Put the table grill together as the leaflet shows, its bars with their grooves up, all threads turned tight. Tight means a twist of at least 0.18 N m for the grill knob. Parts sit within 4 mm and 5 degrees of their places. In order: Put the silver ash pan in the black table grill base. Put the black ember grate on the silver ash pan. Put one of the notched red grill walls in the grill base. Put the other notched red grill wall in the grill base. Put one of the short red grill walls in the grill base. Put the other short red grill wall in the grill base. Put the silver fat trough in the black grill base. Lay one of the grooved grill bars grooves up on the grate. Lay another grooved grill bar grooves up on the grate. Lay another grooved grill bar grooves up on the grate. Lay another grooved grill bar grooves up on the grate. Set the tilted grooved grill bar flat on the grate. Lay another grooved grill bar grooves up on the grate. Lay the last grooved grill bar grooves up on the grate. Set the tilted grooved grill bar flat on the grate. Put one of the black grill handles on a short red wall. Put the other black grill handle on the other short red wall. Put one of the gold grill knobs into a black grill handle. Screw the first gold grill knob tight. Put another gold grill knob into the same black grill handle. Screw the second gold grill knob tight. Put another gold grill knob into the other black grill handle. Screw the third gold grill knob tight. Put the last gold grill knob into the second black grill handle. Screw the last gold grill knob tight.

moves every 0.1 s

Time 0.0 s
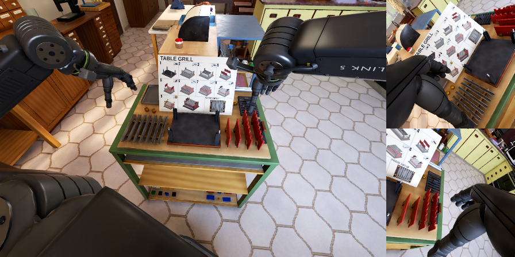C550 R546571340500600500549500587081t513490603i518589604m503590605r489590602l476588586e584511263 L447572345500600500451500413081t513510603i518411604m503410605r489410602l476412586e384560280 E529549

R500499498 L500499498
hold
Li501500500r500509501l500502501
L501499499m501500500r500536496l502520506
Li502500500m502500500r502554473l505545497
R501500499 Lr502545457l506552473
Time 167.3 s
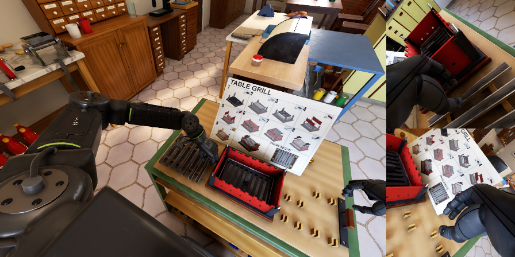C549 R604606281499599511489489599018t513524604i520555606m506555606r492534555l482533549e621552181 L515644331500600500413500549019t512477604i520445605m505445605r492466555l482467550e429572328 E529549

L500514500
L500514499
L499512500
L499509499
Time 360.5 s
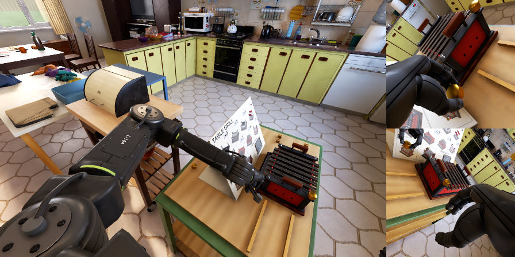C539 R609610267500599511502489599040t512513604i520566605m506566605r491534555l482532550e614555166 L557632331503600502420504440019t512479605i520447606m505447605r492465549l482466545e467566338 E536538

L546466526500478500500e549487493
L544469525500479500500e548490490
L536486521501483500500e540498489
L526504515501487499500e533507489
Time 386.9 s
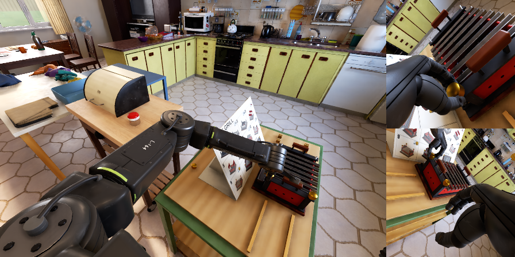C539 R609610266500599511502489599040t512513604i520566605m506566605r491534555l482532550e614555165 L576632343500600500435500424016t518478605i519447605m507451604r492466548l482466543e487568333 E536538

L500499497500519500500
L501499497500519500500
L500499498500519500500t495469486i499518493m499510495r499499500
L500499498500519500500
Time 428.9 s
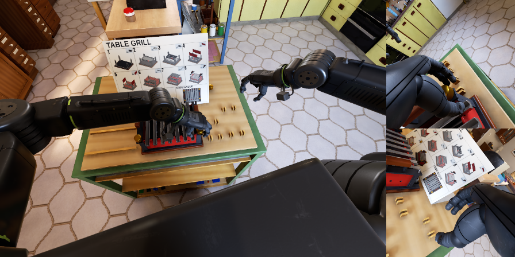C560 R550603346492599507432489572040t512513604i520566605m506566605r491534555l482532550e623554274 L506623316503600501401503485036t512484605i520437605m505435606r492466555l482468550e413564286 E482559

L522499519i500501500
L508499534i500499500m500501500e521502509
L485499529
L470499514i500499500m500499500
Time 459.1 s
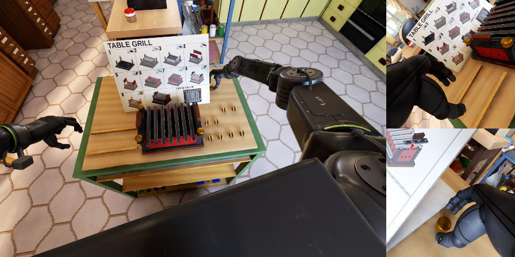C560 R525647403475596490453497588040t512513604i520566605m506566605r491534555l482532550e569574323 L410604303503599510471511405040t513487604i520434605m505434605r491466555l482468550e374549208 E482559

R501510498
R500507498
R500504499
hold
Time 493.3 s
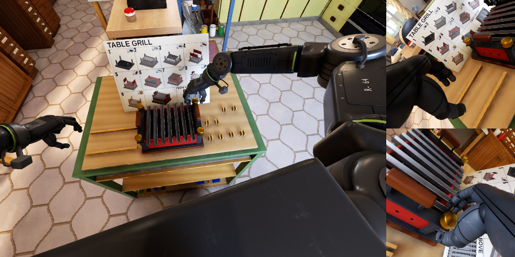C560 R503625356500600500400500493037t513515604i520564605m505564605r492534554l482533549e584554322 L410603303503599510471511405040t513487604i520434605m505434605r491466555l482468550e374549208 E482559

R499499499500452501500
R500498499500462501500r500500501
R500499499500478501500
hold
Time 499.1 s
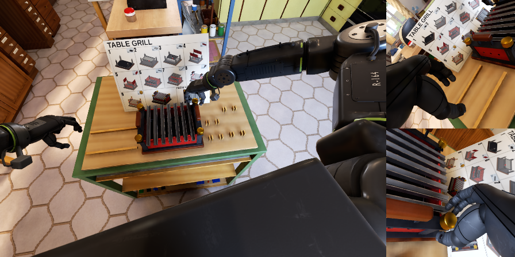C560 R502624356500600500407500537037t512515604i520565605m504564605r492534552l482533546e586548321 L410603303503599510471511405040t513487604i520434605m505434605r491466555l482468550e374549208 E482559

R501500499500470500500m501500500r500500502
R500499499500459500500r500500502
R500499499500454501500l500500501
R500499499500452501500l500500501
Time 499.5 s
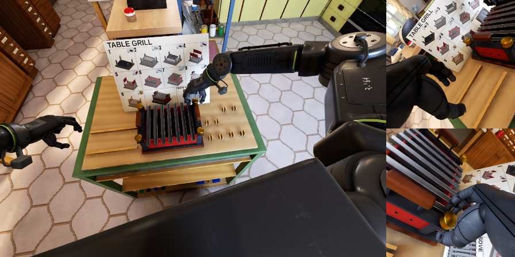C560 R503625356501600500400501496036t512515604i520564605m505564605r492534554l482533548e583554322 L410603303503599510471511405040t513487604i520434605m505434605r491466555l482468550e374549208 E482559

R500499499500454501500r500499501l501500501e473515510
R500499499500467501500l501500501
Rl501500501
Rl500500501
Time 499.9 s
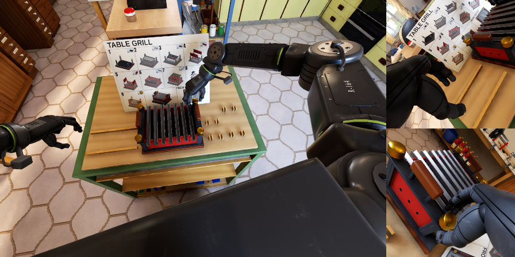C560 R503624356499600499411499454036t512515604i520564605m505564605r492534555l482533549e577558324 L410603303503599510471511405040t513487604i520434605m505434605r491466555l482468550e374549208 E482559

R501499499500499500500
hold
hold
Rt500501501i500498500m500497500
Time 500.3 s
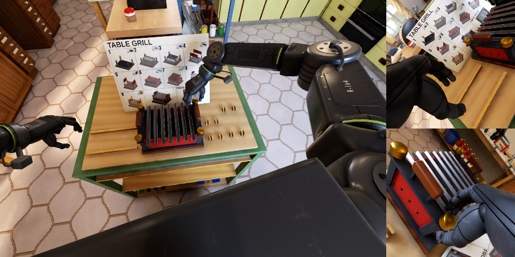C560 R502624356499600499412499453036t512515604i520563605m505564605r492533555l482533550e576558325 L410603303503599510471511405040t513487604i520434605m505434605r491466555l482468550e374549208 E482559

Rt500504501i500495500m500495500
Rm500495500
Rt500505500i500495500m500495500
Rt500506500i500495500m500495500
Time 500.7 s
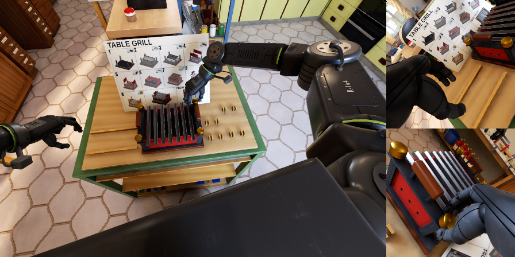C560 R502624356499600499412499453026t512519605i520558605m505558605r492533555l482533550e576558325 L410603303503599510471511405040t513487604i520434605m505434605r491466555l482468550e374549208 E482559

R501500499t500506500i500495500m500495500
Rt500505500i500495500m500495500
Rt500500499i500495500m500499499
Rt501507498i499498499m500497498
Rt502520493i498493497m500491496r500501498l500500499
Rt504531488i498488495m500486494r500500497l501500498
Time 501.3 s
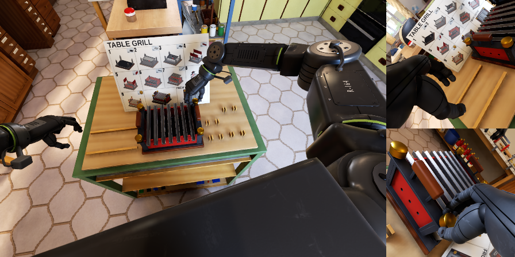C560 R503625356499600499412499453019t512522604i520554605m505555605r492534555l482533550e576558324 L410603303503599510471511405040t513487604i520434605m505434605r491466555l482468550e374549208 E482559

Rt503525492i499490497m500489496
Rr500500498l501500498
Rt503524491i498489496m499488495r500500498l500500498
Rt503527489i497488496m499486494r500500498
Rt504530487i497486495m499485493r500500498l500500498
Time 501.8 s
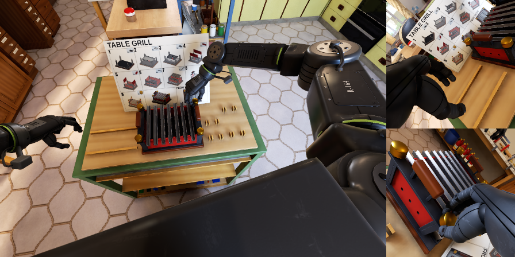C560 R503625356499600499412499453017t512524604i520553605m505554605r492534551l482533546e576558324 L410603303503599510471511405040t513487604i520434605m505434605r491466555l482468550e374549208 E482559

Rt504532486m499484493r500500498
Rr500500498l500501498
Rr500501498
R500499499501505500500t504529488i497488496m500487494
R500499499501511500500t505532485i497486494m501485493r500501499l500501499
R500499499500516500500r499501499
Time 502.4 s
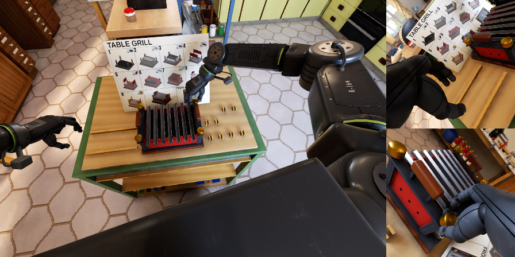C560 R503625356499600500409499458017t511524604i520553605m504554605r492534548l482534544e577558324 L410603303503599510471511405040t513487604i520434605m505434605r491466555l482468550e374549208 E482559

R500499499500518500500m500485493l500501499
R500499499500518500500t506527489i498488496m499487494
R500499499500518500500t507529487i498487495m498486493r500501499
R500499499500518500500t509531486i498486495m499485493e508492497
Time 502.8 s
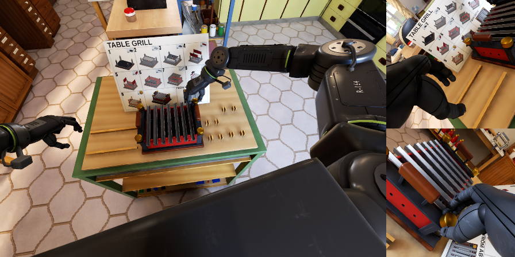C560 R502625356500600500402500478016t508524604i521552605m506554605r491535548l482535543e581557323 L410603303503599510471511405040t513487604i520434605m505434605r491466555l482468550e374549208 E482559

R500499499500518501500t510532486i497486495
R500499499500518501500t512531486
R500499499500518500500m499484493
R500499500500518500500t514532486
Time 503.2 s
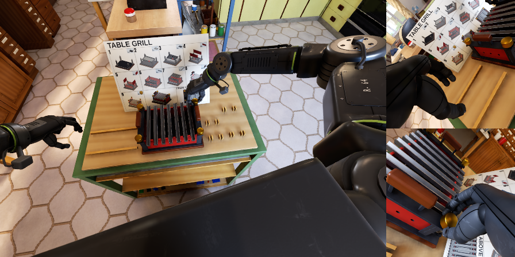C560 R502625356499600500400499500015t505525604i520551605m506554605r491536547l482535543e584554321 L410603303503599510471511405040t513487604i520434605m505434605r491466555l482468550e374549208 E482559

R500499500500518500500t516532485e502486500
R501499500500518500500
R501499500500519500500
R501499500500519500500t520532485m499483492
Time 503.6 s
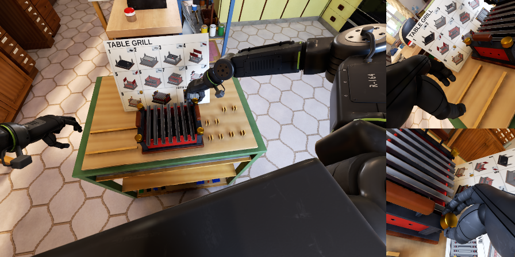C560 R502624356499600500402499521015t503526603i520551605m505555605r491536547l482535543e585549321 L410603303503599510471511405040t513487604i520434605m505434605r491466555l482468550e374549208 E482559

R501499500500518500500
R501499500500513500500
Rt522532484i497487494m499482491
hold
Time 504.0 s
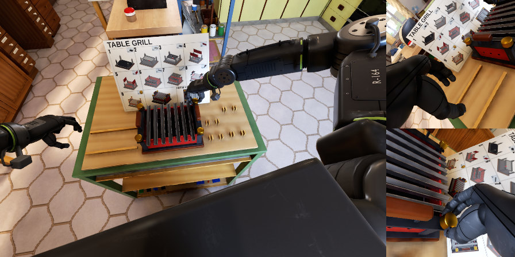C560 R502624356499600500407499536014t504526603i521551605m505554605r491536547l482535543e585546321 L410603303503599510471511405040t513487604i520434605m505434605r491466555l482468550e374549208 E482559

hold
Ri496484493m500484492
Rt516526489i496487495m500487494
Rt508510498i498495498m500495498
Rt500499500i500501500m499500500
Rt500499500i500501500m499501500
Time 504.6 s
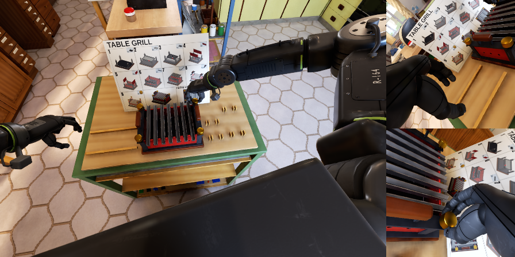C560 R503624356499600500407499537016t504525603i522553605m505555605r491536547l482535543e585546321 L410603303503599510471511405040t513487604i520434605m505434605r491466555l482468550e374549208 E482559

Rt501498500i500502500m500501500
Rt502498500i500502500m500502500
Rt503495500i500505500m500504500r500500501l500500501
Rt506490500i499511500m500510499r500500503l501498502
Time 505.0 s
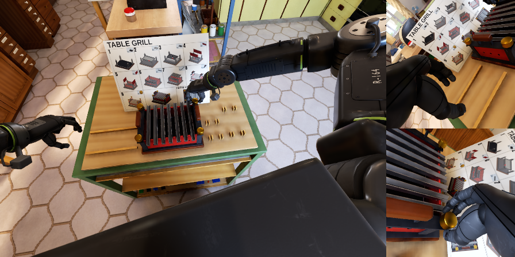C560 R503624356499600500407499537022t504522603i522556605m505558606r491536547l482535543e585546321 L410603303503599510471511405040t513487604i520434605m505434605r491466555l482468550e374549208 E482559

Rt507492501i499508501m501508500r500499503l500498504
Rt506495501i499504500m501504500r500498505l500499503
R501499499500499500500i499500500m501499500r500499503l500500502
R501500499500487499500r500500503l500500501e501511501
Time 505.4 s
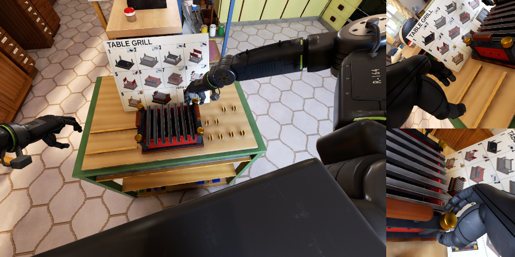C560 R503624356499600500407499537037t511514604i521563605m505565605r492534552l482533547e585546321 L410603303503599510471511405040t513487604i520434605m505434605r491466555l482468550e374549208 E482559

R501500499500473499500t501501500m500499500r500500502l500500501
R501500499500461500500l500500501
R500499499500455501500r500500502l501500501
R500499499500452502500l501500501
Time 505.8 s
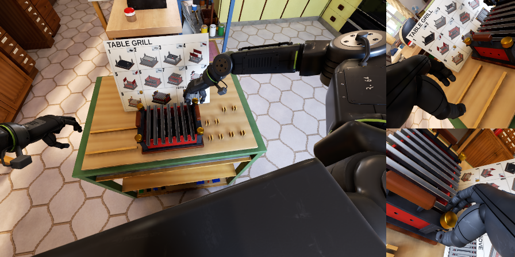C560 R503624356501600500400501499036t512515604i520563605m506564605r492534554l482533548e584553322 L410603303503599510471511405040t513487604i520434605m505434605r491466555l482468550e374549208 E482559

R500499499500452501500r500500501l500500501
R500499498500464501500l500500501
R500499498500480501500l500500501
R500499499
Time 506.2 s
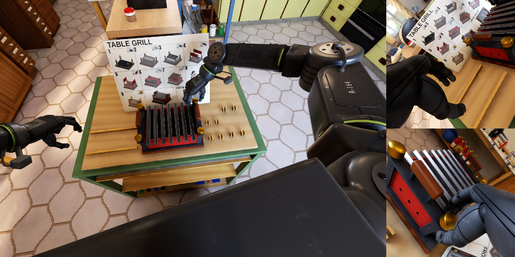C560 R503624356499600499411499455036t512515604i520563605m505564605r492534555l482533549e577559324 L410603303503599510471511405040t513487604i520434605m505434605r491466555l482468550e374549208 E482559

hold
hold
Rm500499500
Rt500505500i500496500m500495500
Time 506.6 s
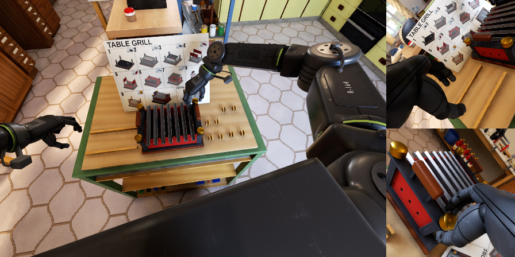C560 R502624356499600499411499454035t512515604i520563605m505563605r492534555l482533549e577559324 L410603303503599510471511405040t513487604i520434605m505434605r491466555l482468550e374549208 E482559

hold
Ri500496500m500495500
Rt500504500i500496500m500495500
Ri500496500m500495500
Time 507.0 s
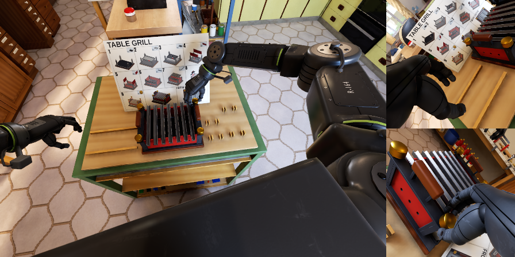C560 R502624356499600500411499454024t512520604i520558605m505557605r492534555l482533549e577559324 L410603303503599510471511405040t513487604i520434605m505434605r491466555l482468550e374549208 E482559

Rt500503500i500496500m500495500
Rt500499500i500496500m500497500
Ri500496500m500500499
Ri500496500m500500499
Ri500495500
Rt501507499i499497499m500496499
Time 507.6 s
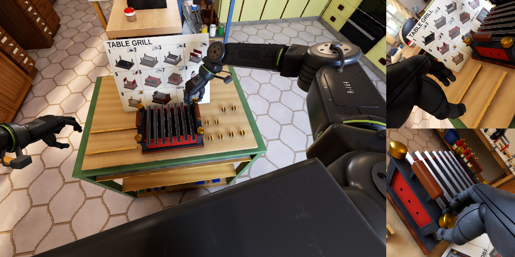C560 R502624356499600499411499454021t512520604i521552606m506555605r492534555l482533549e577559324 L410603303503599510471511405040t513487604i520434605m505434605r491466555l482468550e374549208 E482559

Rt501515497i498494498m499492498r500500497l500500498
Rt502516496i498494497m499492497l501500498
Rt502518495i499492497m499491497
Rt502520493i499490496m500489495r500500498l501501498
Rt502520493r500500498
Rt502521493i498489496m500487495r500500498l500500498
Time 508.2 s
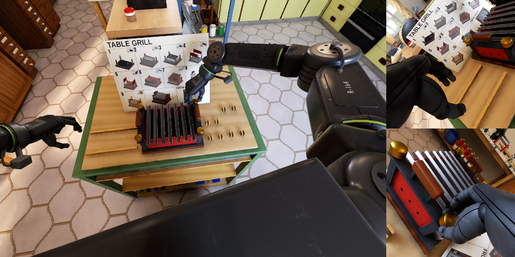C560 R502624356499600499411499454017t512523604i521552605m506554605r492534551l482534546e577559324 L410603303503599510471511405040t513487604i520434605m505434605r491466555l482468550e374549208 E482559

Rr500500498l500500498
Rr500500498
hold
R501499499500504500500i498490497r500501498l500501498
R501499499500510500500
R501499499500514500500
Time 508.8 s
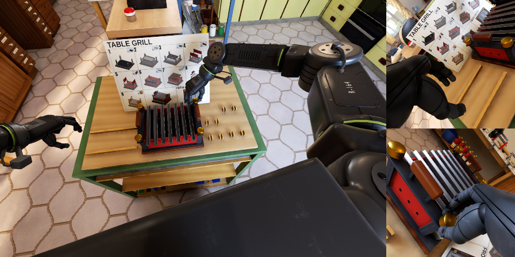C560 R503624356499600499409499458017t512523604i520551605m506554605r492535548l482535543e578559324 L410603303503599510471511405040t513487604i520434605m505434605r491466555l482468550e374549208 E482559

R501500499500517500500e511493496
R501499499500518500500t504522492r499501499
R501499500500518500500
R501499500500518500500t506524491i497489496m499486493
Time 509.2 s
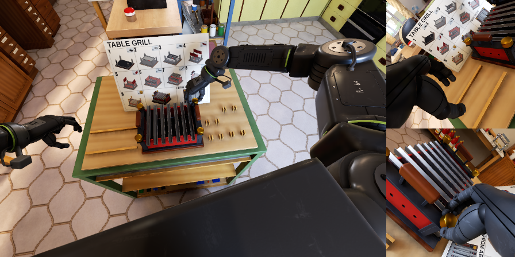C560 R502624356499600500403499477017t509523604i521551605m506554605r491536547l482535543e582556323 L410603303503599510471511405040t513487604i520434605m505434605r491466555l482468550e374549208 E482559

R501499500500518500500t508527489i497488495m499484492
R501499500500518500500t510530487i497487494m499482491
R500499501500518500500i497486494
R501499501500518500500t513530487
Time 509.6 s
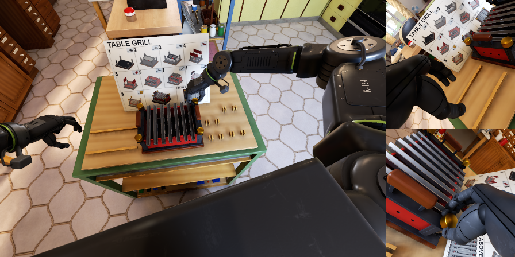C560 R502624356499600499400499499016t506524603i521550605m508554605r491536547l482535543e584554322 L410603303503599510471511405040t513487604i520434605m505434605r491466555l482468550e374549208 E482559

R501499500500518500500m496481491
R502499499501518500500e502484500
R502499499501519500500t516530487
R502499500500519500500m494480490
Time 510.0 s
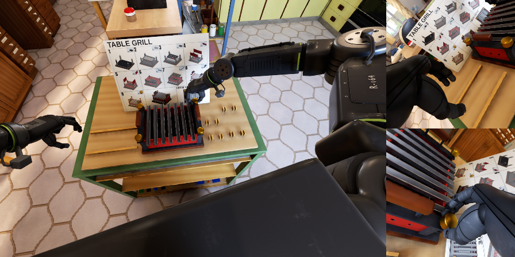C560 R502624356499600500402499521015t504525603i522550604m510554605r491536547l482535543e586550321 L410603303503599510471511405040t513487604i520434605m505434605r491466555l482468550e374549208 E482559

R502499500500518500500t519530486m494480489
R501499500500514500500
Rt521530486m495479489
hold
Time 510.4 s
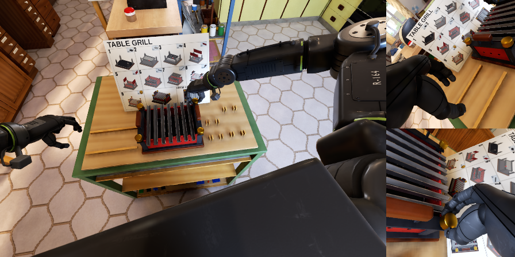C560 R502624356499600500407499537014t503525603i522549604m506554605r491536547l482535543e586547321 L410603303503599510471511405040t513487604i520434605m505434605r491466555l482468550e374549208 E482559

R502499499
Rt522530486i495485494m502487494
Rt516527488i495484493m503490495
Rt510512497i497493498m501495498
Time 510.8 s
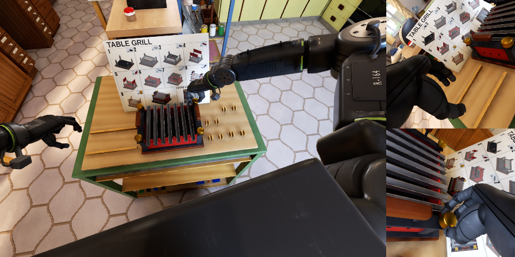C560 R503624356499600500407499537012t505527603i523551605m503551604r491536547l482535543e586546321 L410603302503599510471511405040t513487604i520434605m505434605r491466555l482468550e374549207 E482559

Rt500499500i500499500m499499500
Rt500498500i500501500m498499499
Rt501498500i500501499m499500499
Rt502498500i500502499m499501499
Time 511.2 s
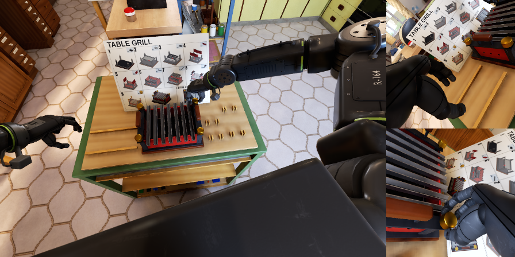C560 R503624356499600500407499538016t503524603i523553605m500553605r491536547l482535543e586546321 L410603303503599510471511405040t513487604i520434605m505434605r491466555l482468550e374549208 E482559

Rt502496500i500504500m500502500
Rt505490501i499511500m500510500r500500501l500500502
Rt506489501i498512500m502514500r500498505l500499503
Rt506493501i498509500m503510500r500499504l501498505
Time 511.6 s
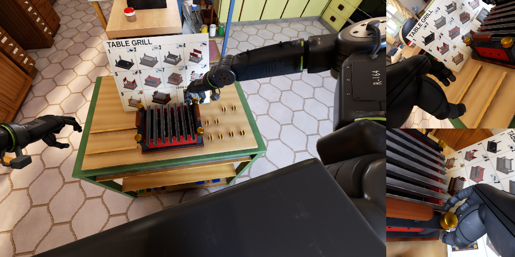C560 R503624356499600500407499538033t508516603i522562605m500561604r491535549l482535544e585546321 L410603303503599510471511405040t513487604i520434605m505434605r491466555l482468550e374549208 E482559

Rt504497501i498504501m503504501l500499503
Rm503500501r500500502l500500503
R500499499t502500500i499500500l500500502
R501487499t501500500m502500500r500500502
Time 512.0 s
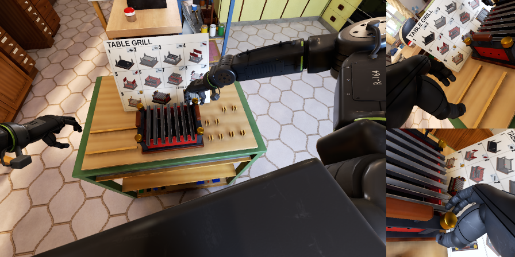C560 R503624356499600500407499538040t512513604i520566606m504566605r491534552l482533548e585546321 L410603303503599510471511405040t513487604i520434605m505434605r491466555l482468550e374549208 E482559

R502469498t501500500
R511454495500503501500r500500502l501500501
R522447490501505502500e530480479
R535448485501508503500
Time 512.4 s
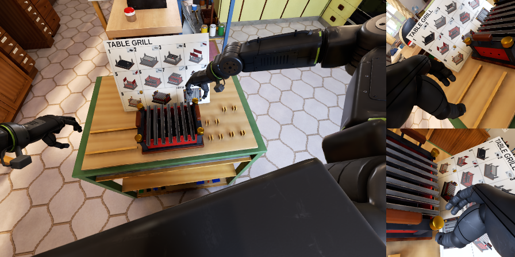C560 R506611354498600501409498540040t512513604i520566605m505566605r491534554l482533550e592542317 L410603303503599510471511405040t513487604i520434605m505434605r491466555l482468550e374549208 E482559

R544452481502510503500
R549457479502511504500
R550459478502512504500
R548462479501511503500
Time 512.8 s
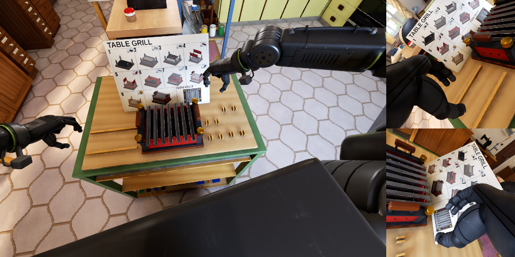C560 R521595348494600505415492552040t512513604i520566605m505566605r491534555l482533550e609541301 L410603303503599510471511405040t513487604i520434605m505434605r491466555l482468550e373549208 E482559

R544465481501510503500
R531475486500507502500
R517487492
hold
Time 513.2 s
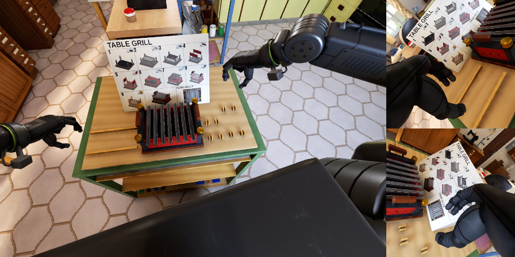C560 R533585344491599506420489559040t512513604i520566605m505566605r491534555l482533550e618546287 L410603303503599510471511405040t513487604i520434605m505434605r491466555l482468550e373549209 E482559

hold
hold
hold
hold
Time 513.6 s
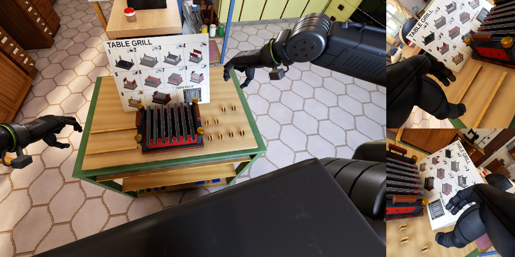C560 R533586343491599506420490560040t512513604i520566605m505566605r491534555l482533550e619546287 L410603303503599510471511405040t513487604i520434605m505434605r491466555l482468550e373549208 E482559

hold
hold
hold
hold
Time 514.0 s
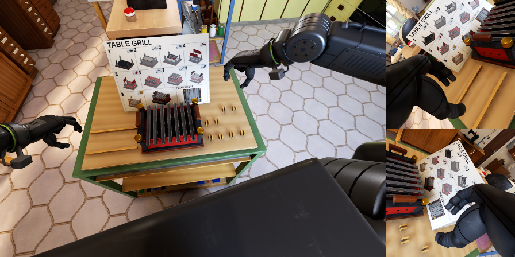C560 R533585343491599506420490560040t512513604i520566605m505566605r491534555l482533550e619546287 L410603303503599510471511405040t513487604i520434605m505434605r491466555l482468550e373549208 E482559

hold
hold
hold
